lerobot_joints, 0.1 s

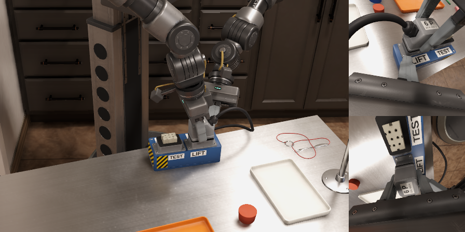R joints -53 130 22 114 -35 6 94, 474 -396 97, 14 16 -98, -76 65 0, 42. L joints 78 -21 -110 68 -19 -19 -80, 475 -338 70, 27 -75 -61, -94 -34 0, 0. Torso joints 715. Camera 1022 -1336 927, -45 67 -59, 82 57 3
{"right_j1.pos": -53.4, "right_j2.pos": 129.7, "right_j3.pos": 22.1, "right_j4.pos": 114.2, "right_j5.pos": -34.6, "right_j6.pos": 5.7, "right_j7.pos": 94.4, "right_grip.pos": 38, "left_j1.pos": 78.2, "left_j2.pos": -21.2, "left_j3.pos": -110.3, "left_j4.pos": 68.3, "left_j5.pos": -19.5, "left_j6.pos": -18.8, "left_j7.pos": -80.4, "left_grip.pos": 0, "t1.pos": 715.3}

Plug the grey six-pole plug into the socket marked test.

{"right_j1.pos": -53.5, "right_j2.pos": 129.8, "right_j3.pos": 22.1, "right_j4.pos": 113.5, "right_j5.pos": -34.6, "right_j6.pos": 6.7, "right_j7.pos": 94.2, "right_grip.pos": 29, "left_j1.pos": 77.2, "left_j2.pos": -22.5, "left_j3.pos": -111.2, "left_j4.pos": 65.1, "left_j5.pos": -21.2, "left_j6.pos": -16.8, "left_j7.pos": -80.5, "left_grip.pos": 0, "t1.pos": 713.9}
